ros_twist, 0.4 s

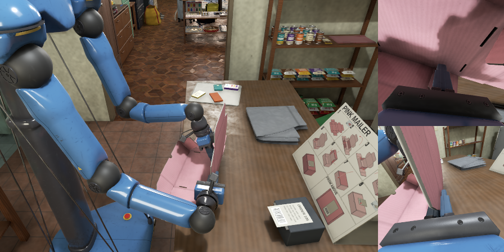R 558 -131 884, 20 96 -18, 98 -20 2, 6. L 565 26 828, 37 -20 -91, 19 97 -13, 0. Base. Camera 504 -820 1571, -4 83 -56, 100 3 -2

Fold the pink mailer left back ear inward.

right_twist: {linear: {x: 0.000, y: 0.000, z: 0.000}, angular: {x: 0.00, y: 0.00, z: 0.00}}
right_gripper: {position: 0.000}
left_twist: {linear: {x: -0.080, y: 0.039, z: 0.103}, angular: {x: 0.05, y: -0.18, z: 0.02}}
left_gripper: {position: 0.040}
cmd_vel: {linear: {x: 0.000, y: 0.000}, angular: {z: 0.000}}
